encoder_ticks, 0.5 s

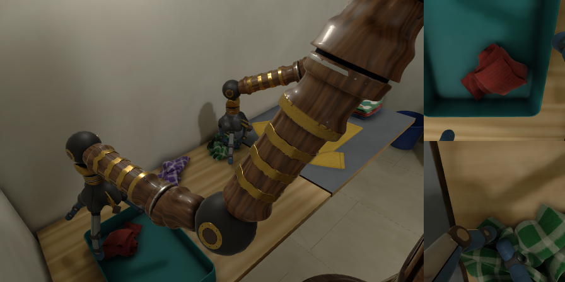R joints 9 45 -65 42 42 -70 -10, 752 -76 19, 0 0 -100, 75 66 0, 7, tips 0 -10 179, 146 0 158, 0 18 179, -142 0 161. L joints 65 26 -50 81 20 -98 -59, 606 547 120, 0 0 -100, -71 70 0, 195, tips 0 110 179, 146 0 158, 0 -110 179, -146 0 157. Torso joints 598. Base. Camera -43 625 778, 67 -48 -57, -63 -78 -8
2145,2555,1310,2528,2524,1246,1938,7,0,-10,179,146,0,158,0,18,179,-142,0,161,2784,2347,1474,2972,2276,933,1375,195,0,110,179,146,0,158,0,-110,179,-146,0,157,598,0,0,2048

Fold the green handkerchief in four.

2142,2555,1311,2522,2526,1248,1937,0,0,5,176,144,0,159,0,3,174,-146,0,158,2783,2348,1474,2971,2276,933,1375,195,0,110,178,146,0,158,0,-109,179,-146,0,158,597,0,0,2048
